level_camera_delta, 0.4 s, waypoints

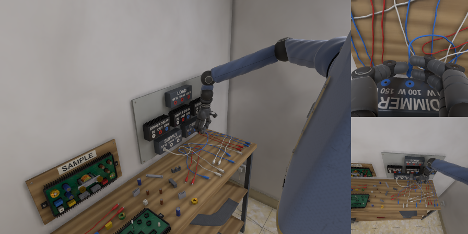R 143 649 1223, -9 99 8, -66 0 -75, 2, tips 0 -13 159, 15 9 161, -15 14 161. Base. Camera 750, -2 40 92, 100 6 0

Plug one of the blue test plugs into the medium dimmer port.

R496502506501500500498t500517489i500487491m500484491 B500500500
